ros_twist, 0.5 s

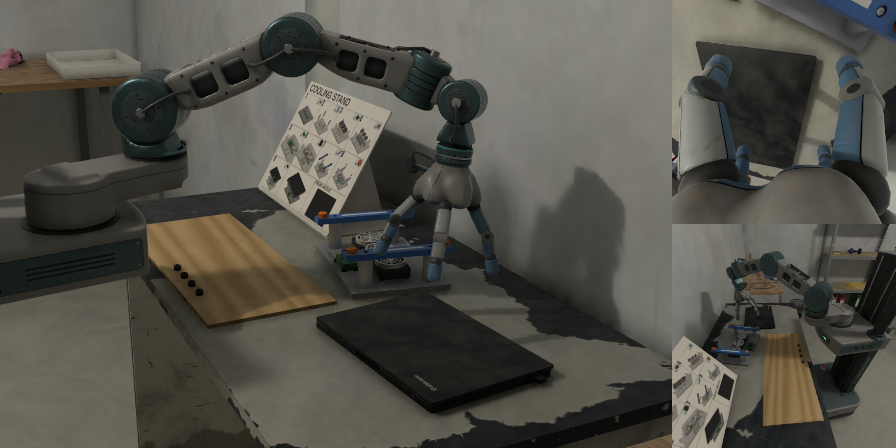R 573 -306 117, -14 1 -99, 74 -66 -11, 160, tips 0 -93 157, 94 0 158, 0 93 158, -93 0 157. Base. Camera -330 -1392 641, 52 80 -32, 84 -54 1

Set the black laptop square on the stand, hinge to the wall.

twist: {linear: {x: -0.018, y: -0.153, z: -0.019}, angular: {x: -0.02, y: 0.06, z: -0.16}}
gripper: {position: 0.160}
thumb: {thumb_x: 0.000, thumb_y: 0.000, thumb_z: 0.000}
index: {index_x: 0.000, index_y: 0.000, index_z: 0.000}
middle: {middle_x: 0.000, middle_y: 0.000, middle_z: 0.000}
ring: {ring_x: 0.000, ring_y: 0.000, ring_z: 0.000}
cmd_vel: {linear: {x: 0.000, y: 0.000}, angular: {z: 0.000}}
